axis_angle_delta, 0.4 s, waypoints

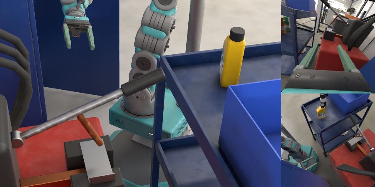R 330 -82 152, 73 67 -12, 68 -71 20, 64. Camera 1366 717 929, -70 -39 -60, -50 87 3

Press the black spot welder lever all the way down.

position: 4.6 5.4 4.3; rotation: -0.87 0.38 0.32 5.4; gripper: 1.1
